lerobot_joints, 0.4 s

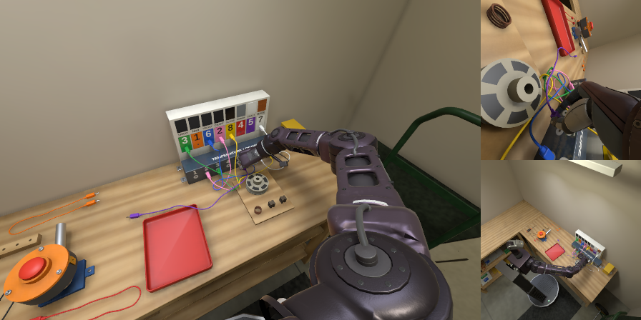R joints 58 63 -87 60 144 -44 -126, 526 -363 56, 45 -8 -89, 18 98 0, 2, tips 13 29 104, 14 49 105, 6 38 53, -9 36 47, -18 35 43. Torso joints 761. Base. Head -37 46. Camera 115 -25 637, 56 -43 -71, -60 -80 1
{"j1.pos": 58.3, "j2.pos": 62.6, "j3.pos": -86.6, "j4.pos": 60.2, "j5.pos": 143.8, "j6.pos": -43.8, "j7.pos": -126.2, "grip.pos": 2, "thumb_x.pos": 13.2, "thumb_y.pos": 29.0, "thumb_z.pos": 104.2, "index_x.pos": 13.5, "index_y.pos": 48.8, "index_z.pos": 105.0, "middle_x.pos": 5.8, "middle_y.pos": 37.8, "middle_z.pos": 52.6, "ring_x.pos": -8.6, "ring_y.pos": 35.7, "ring_z.pos": 46.7, "little_x.pos": -18.3, "little_y.pos": 34.8, "little_z.pos": 42.6, "t1.pos": 761.2, "forward.pos": 0.0, "left.pos": 0.0, "turn_left.pos": 0.0, "pan.pos": -36.9, "tilt.pos": 46.0}

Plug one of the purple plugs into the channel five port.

{"j1.pos": 56.7, "j2.pos": 59.1, "j3.pos": -85.0, "j4.pos": 54.2, "j5.pos": 144.5, "j6.pos": -45.3, "j7.pos": -128.7, "grip.pos": 0, "thumb_x.pos": 15.5, "thumb_y.pos": 46.8, "thumb_z.pos": 97.2, "index_x.pos": 16.6, "index_y.pos": 31.2, "index_z.pos": 97.1, "middle_x.pos": 5.8, "middle_y.pos": 37.8, "middle_z.pos": 52.5, "ring_x.pos": -8.7, "ring_y.pos": 35.9, "ring_z.pos": 46.5, "little_x.pos": -17.7, "little_y.pos": 34.0, "little_z.pos": 43.2, "t1.pos": 761.2, "forward.pos": 0.0, "left.pos": 0.1, "turn_left.pos": 0.0, "pan.pos": -36.9, "tilt.pos": 46.0}
